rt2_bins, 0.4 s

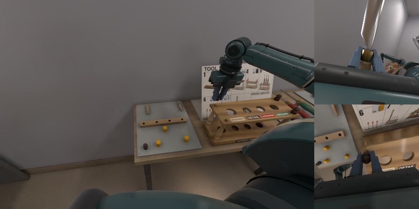R 398 -464 167, 1 1 -100, -28 -96 -1, 20. L 335 342 506, 46 -83 32, -87 -48 1, 26. Base. Head -25 42. Camera 105 -35 526, 67 -31 -67, -42 -91 0

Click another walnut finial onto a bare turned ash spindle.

0 127 127 127 128 128 128 255 128 128 128 128 128 128 255 128 128 128 128 128
